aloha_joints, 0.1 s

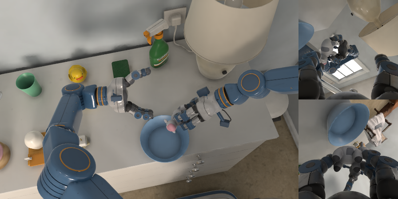R joints 26 57 42 111 -6 17 -126, 450 69 148, 4 79 -61, -67 47 57, 51, tips 0 -37 116, 16 36 117, -15 36 118. L joints 37 70 24 60 33 94 104, 527 178 181, -14 -99 -2, 76 -13 64, 112, tips 0 68 116, 15 -66 118, -15 -66 117. Torso joints 219. Camera 173 194 898, 42 -3 -91, -19 -98 -6
[0.652, 1.216, 0.426, 1.047, 0.576, 1.636, 1.817, 0.97, 0.000, 0.068, 0.116, 0.015, -0.066, 0.118, -0.015, -0.066, 0.117, 0.450, 1.002, 0.732, 1.943, -0.110, 0.303, -2.203, 0.44, 0.000, -0.037, 0.116, 0.016, 0.036, 0.117, -0.015, 0.036, 0.118, 0.219]

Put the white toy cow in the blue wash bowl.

[0.654, 1.213, 0.426, 1.031, 0.578, 1.655, 1.828, 0.98, 0.000, 0.068, 0.116, 0.015, -0.066, 0.117, -0.015, -0.067, 0.118, 0.211, 0.903, 0.563, 1.932, -0.124, 0.310, -2.070, 0.31, 0.000, -0.034, 0.115, 0.015, 0.033, 0.117, -0.015, 0.034, 0.117, 0.219]
